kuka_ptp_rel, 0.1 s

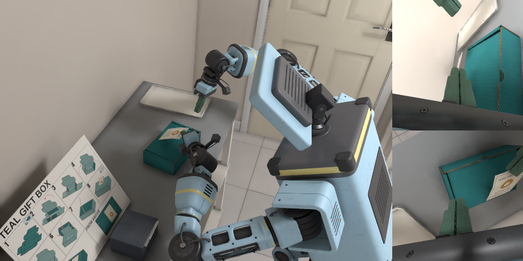R joints 135 34 -86 90 -79 83 -120, 582 -122 1028, 19 27 -94, 1 96 28, 1. L joints 93 37 -66 121 24 -44 151, 573 9 998, 71 -67 -22, -29 0 -96, 0. Torso joints 352. Base. Camera 51 1048 1975, 32 -70 -63, -89 -45 5

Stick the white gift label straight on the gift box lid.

R: PTP_REL {A1 -0.99, A2 -2.67, A3 0.47, A4 -5.62, A5 1.98, A6 1.08, A7 -3.15}
R: GRIP(5.5)
L: PTP_REL {A1 -1.50, A2 -1.61, A3 0.16, A4 -1.41, A5 -2.16, A6 0.99, A7 -0.91}
